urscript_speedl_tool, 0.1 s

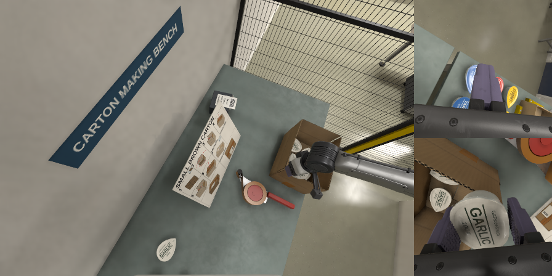R 355 670 128, 6 100 -3, -98 5 -19, 62. L 82 669 -576, 58 68 -45, -14 -46 -88, 0. Base. Head 0 69. Camera 1766, 0 93 36, 100 0 0

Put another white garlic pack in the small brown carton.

speedl(in_tool([-0.162, -0.228, -0.011, -0.09, -0.11, -0.36]), a=5) # right
rq_move(89) # right
speedl(in_tool([0.000, 0.000, 0.000, 0.00, 0.00, 0.00]), a=5) # left
rq_move(254) # left
set_base([0.000, 0.000, 0.00])
set_head([0.00, 0.00])
